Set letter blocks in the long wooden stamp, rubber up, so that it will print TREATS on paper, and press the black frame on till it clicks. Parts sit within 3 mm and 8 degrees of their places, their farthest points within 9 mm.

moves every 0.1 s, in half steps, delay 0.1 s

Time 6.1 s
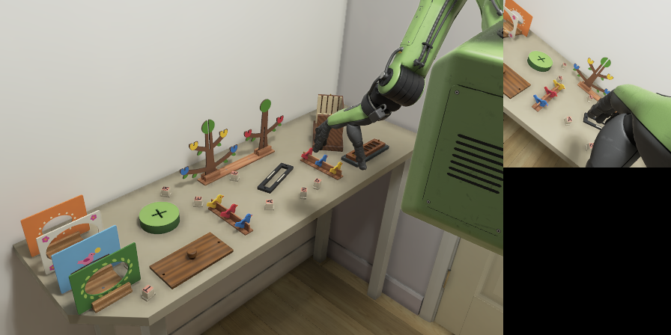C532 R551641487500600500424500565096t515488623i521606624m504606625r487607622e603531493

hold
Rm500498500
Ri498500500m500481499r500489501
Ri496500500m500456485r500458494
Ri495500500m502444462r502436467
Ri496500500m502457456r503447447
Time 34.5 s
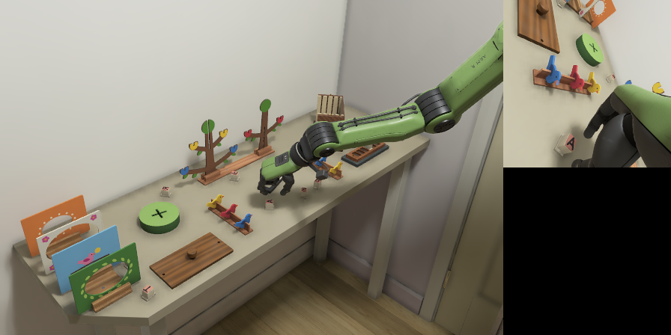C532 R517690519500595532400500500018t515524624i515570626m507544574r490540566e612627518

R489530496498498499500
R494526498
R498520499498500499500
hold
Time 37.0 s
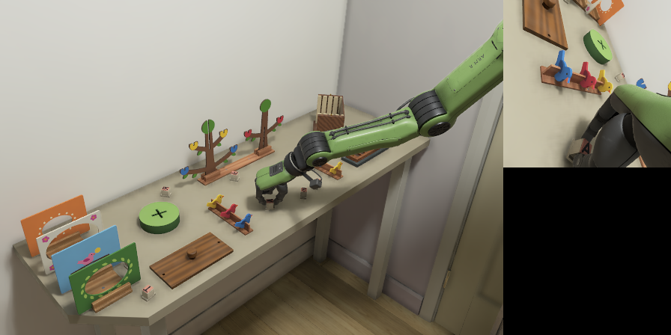C532 R514697519500595530400500499007t515530624i516560625m507544566r490541558e608627514

R501466503502502501500
R504454506504504501500
R517456524503508503500m500501499r500501500
R539470555503514505500
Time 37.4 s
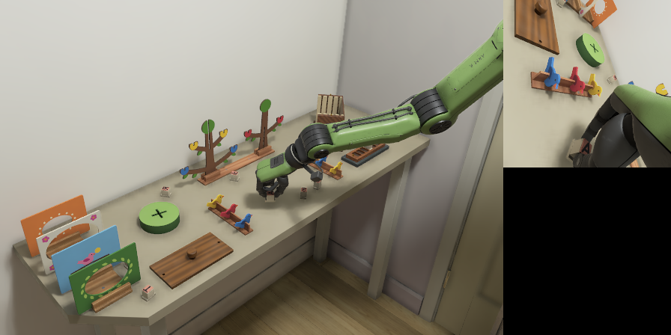C532 R515689519500595532400500500007t515530624i516560625m507544563r490542556e610627517

R558484575502518507500
R567486585501518509500
R574484583499518510500
R579478574499516510500
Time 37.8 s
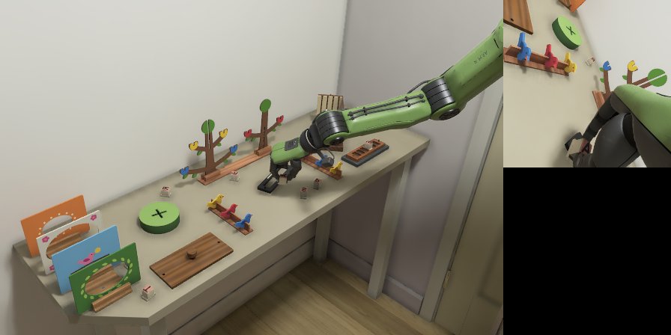C532 R526684534499594533401494512007t516530624i516560625m507545563r490543556e621623532

R582472558497514510500
R584470539493510508500
R582472518490508505500
R580478500487506500500
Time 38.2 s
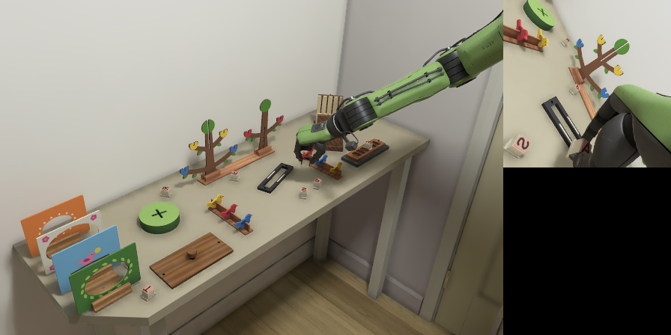C532 R543679547495595531403488522007t516530624i516560625m507545563r490543556e634609552

R573486488486502498500
R563492480487500496500
R543498482491502495500
R521500492
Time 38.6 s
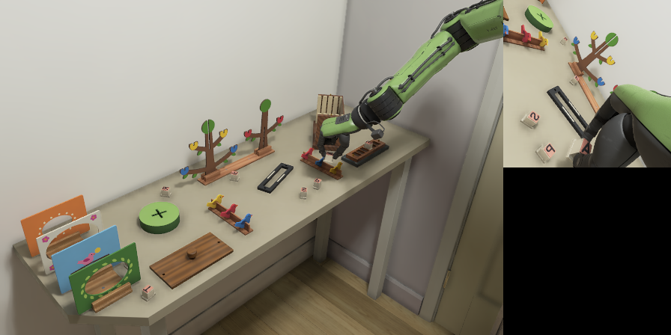C532 R558675545496598522404490525007t516530624i516560625m507545563r490543556e636590564

hold
hold
hold
hold
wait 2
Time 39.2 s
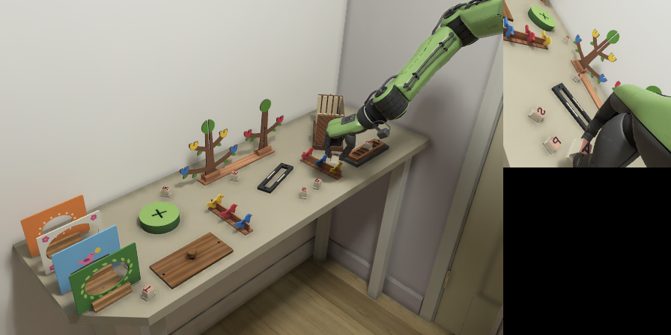C532 R560675544497598520404492526007t516530624i516560625m507545563r490543556e636589565

R503502499
hold
R500500500
hold
B501500499
B506500491
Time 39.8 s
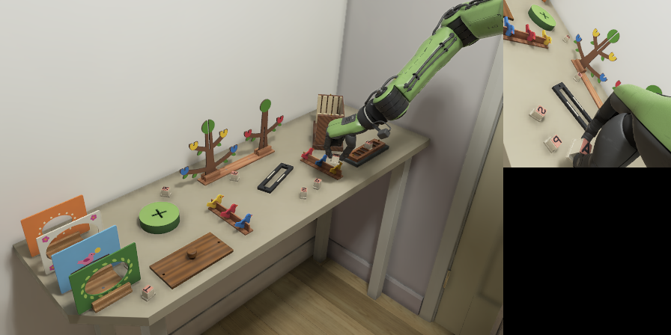C532 R561675544497598520404492526007t516530624i516560625m507545563r490543556e636589565

B515500475
R498500499 B526499458
B535498444
R497502501t503514496 B541498435
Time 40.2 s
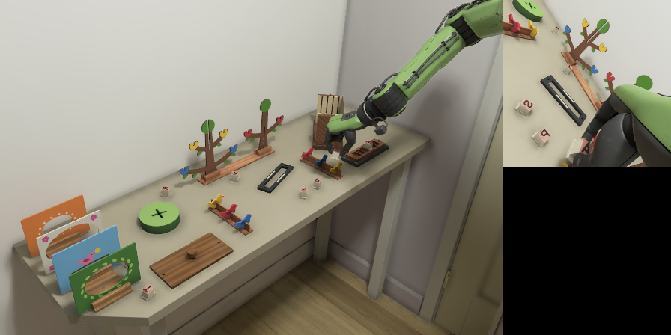C532 R562675551499598520406492534007t516530624i516560625m507545563r490543556e638589565

B543497433
B542498435
B538498442
B530499453
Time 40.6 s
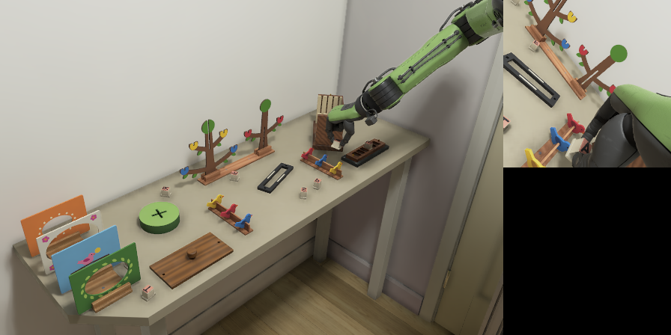C532 R565675567503598520415492552007t517531624i516560625m507545563r490543556e643588566

B520499468
R503498499 B509500486
R501498496
hold
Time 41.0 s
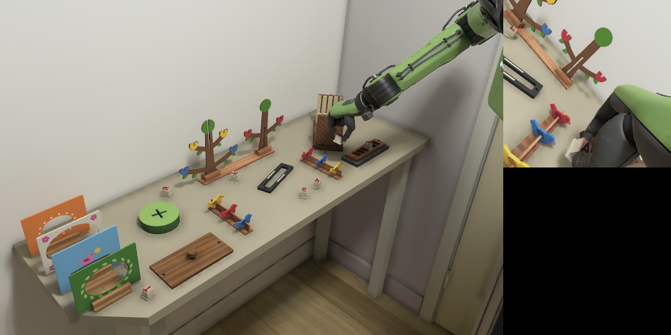C532 R568675573505598520419492558007t517531624i516560626m507545563r490543556e646588566

R501498498
hold
hold
hold
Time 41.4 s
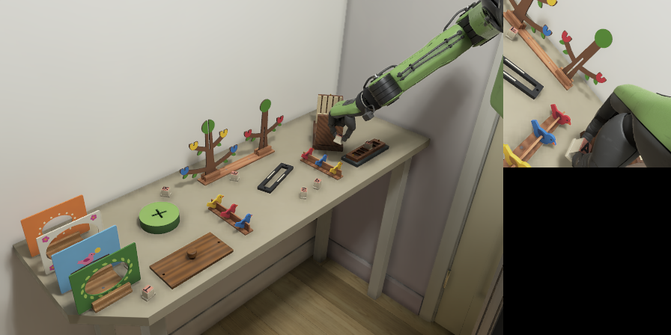C532 R568675573505598520419492558007t517531624i516560626m507545563r490543556e646589566

hold
R515508511501504498500
R533520527502508494500
R553532544502514492500
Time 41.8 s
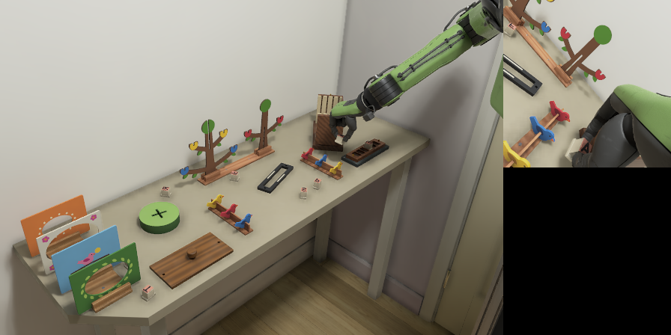C532 R570676574506598520420493560007t517531624i516560626m507545563r490543556e646589566

R568538555503518490500t500514496
R577536560503518490500
R577530556503516490500
R561522545504514493500
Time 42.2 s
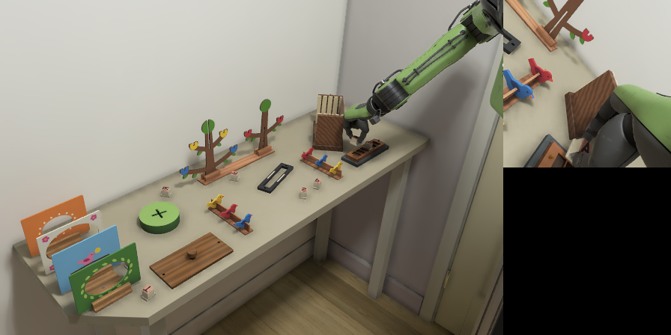C532 R585684586516597520428497569007t516531624i516560626m507545563r490543556e649587566

R543514530504510495500
R522506516
hold
R500500500501500498500
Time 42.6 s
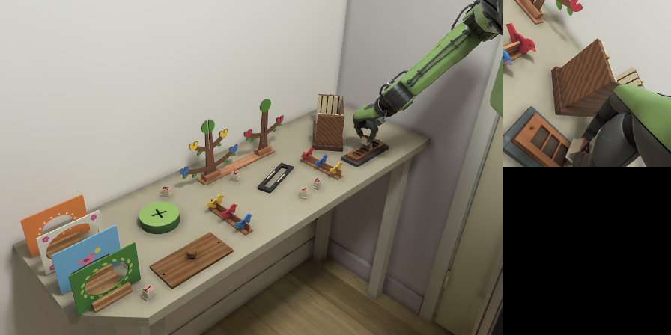C532 R593686592520596521432498573007t516531624i516560626m507545563r490543556e650585566

hold
R501500498500500500500
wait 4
R498498499
hold
hold
